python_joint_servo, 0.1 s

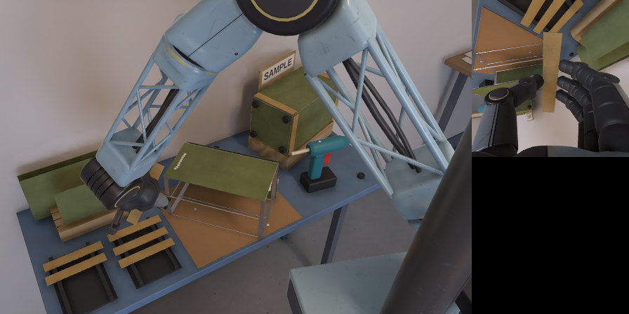R joints -57 34 8 115 -71 45 66, 498 490 248, 62 -13 -77, 48 84 24, 22, tips 0 -24 176, 30 21 178, 0 21 178, -30 21 178. Torso joints 572. Base. Camera -243 426 986, 74 -16 -65, -19 -98 3
arm.servo_j([-0.988, 0.600, 0.141, 2.009, -1.243, 0.789, 1.157])
arm.gripper.move(0.022)
arm.move_thumb(0.000, -0.024, 0.176)
arm.move_index(0.030, 0.021, 0.178)
arm.move_middle(0.000, 0.021, 0.178)
arm.move_ring(-0.030, 0.021, 0.178)
torso.move(0.572)
base.move(0.000, 0.000, 0.000)

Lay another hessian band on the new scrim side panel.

arm.servo_j([-0.885, 0.594, 0.172, 1.934, -1.082, 0.890, 0.809])
arm.gripper.move(0.007)
arm.move_thumb(0.000, -0.016, 0.174)
arm.move_index(0.030, 0.017, 0.176)
arm.move_middle(0.000, 0.017, 0.177)
arm.move_ring(-0.030, 0.017, 0.176)
